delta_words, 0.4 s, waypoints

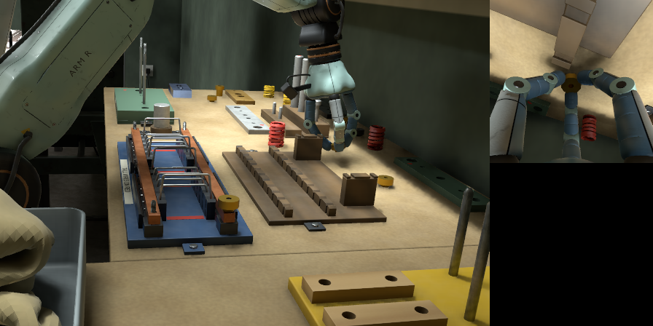R 189 270 1037, 24 97 -7, -4 8 100, 20, tips 0 -17 146, 15 8 146, -17 9 146. Base. Camera 304, 2 30 96, 100 -7 0

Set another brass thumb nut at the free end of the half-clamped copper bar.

R left 38 up 19 away 23 tipnear 10 ccw 26 tipleft 1 close 15t500509496i488493494m514493493 B500500500
